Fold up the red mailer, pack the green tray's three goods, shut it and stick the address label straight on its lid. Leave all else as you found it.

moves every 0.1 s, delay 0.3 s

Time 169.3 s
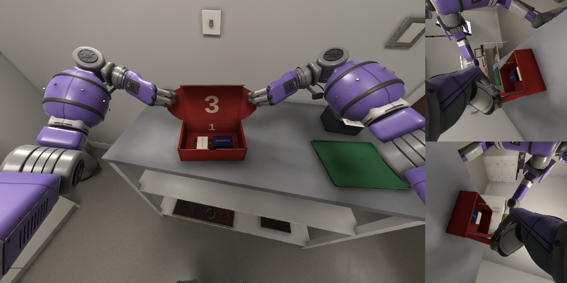C548 R538565357437555555434499425000t514538623i520550624m504553625r488554621e598548281 L467565356561555557432500573000t515462623i519449624m505446624r488445622e420562282 E500548

R491500487500518500500 L510500487500482499500i500515493m499506497r501507496
R486500485500517500500 L515499486500483500500
R481500487501514500500 L519499488500486500500
R479501489502511500500 L521501490502489499500m500504498r500504498
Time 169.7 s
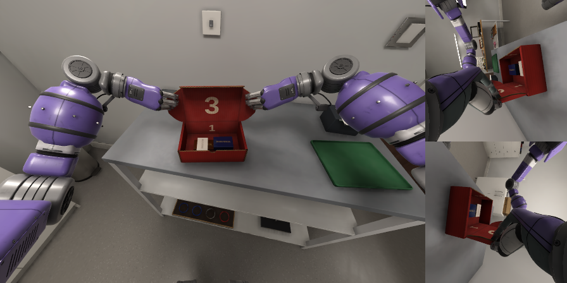C548 R536566352455556570416500446000t514538623i520550624m504553625r488554620e608550270 L469565351544555571415500553000t515461623i520449624m505446624r488445621e414571271 E500548

R482504489506508501500t504527488m500493496e507498492 L518505490506492499500
R485509487511506501500e509500487 L515509487511494500500
R491512484515504500500t503525489i500480490 L510513484515496500500t500476489i496519491m501502499
R496514483517503499500 L506516483517498500500r500499501
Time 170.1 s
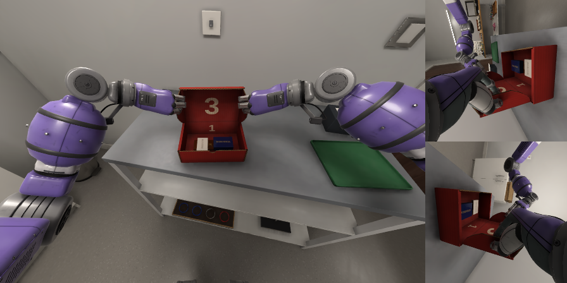C548 R529566348468553579408502461000t516539623i519552625m504550624r488552620e613548266 L476565347531552580407499537000t518459622i523447625m504448623r488450619e414577264 E500548

R498516483518503499500 L503517483517498501500
R498517484517503500500t501524489i499478489m501495497 L503518484517497501500
R498519484516504501500 L502520485516495500500
R498520485516506502500 L501521486516493499500
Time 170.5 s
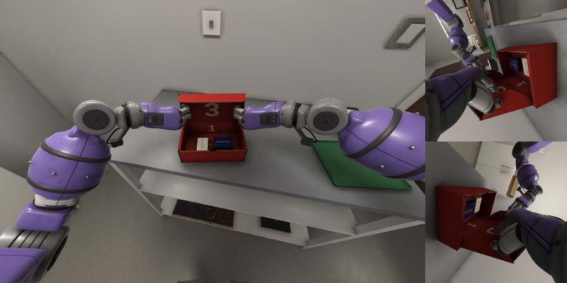C548 R527570342474532591405510469000t516540623i520553625m503550624r488552620e617551257 L478569341525531592405490530000t518459622i523446626m504449623r488450619e413586250 E500548

R500520487516507503500 L500522488515493498500
R503520489514507503500 L498521490514493497500t499477489i496521489
R503514494509505501500 L498515494508496499500
R502507498
